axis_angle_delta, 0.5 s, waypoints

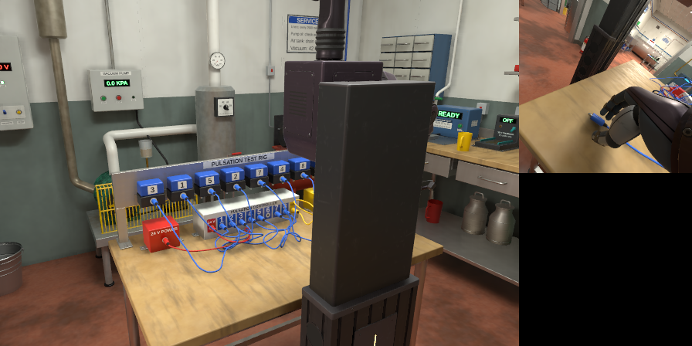R 157 -460 868, -17 4 -98, -23 97 8, 28, tips 12 19 105, 18 59 105, 3 60 105, -10 60 102, -23 62 91. Base. Camera -650 574 1414, 83 -47 -28, -49 -87 0

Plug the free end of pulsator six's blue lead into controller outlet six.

position: -0.4 2.8 -3.6; rotation: 0.13 0.02 -0.99 0.5; gripper: 2.8; thumb: 0.0 -0.1 0.0; index: 0.0 0.0 0.0; middle: 0.0 0.0 -0.1; ring: -0.1 0.0 0.0; little: 0.0 -0.1 0.0
base: 0.0 0.0 0.0
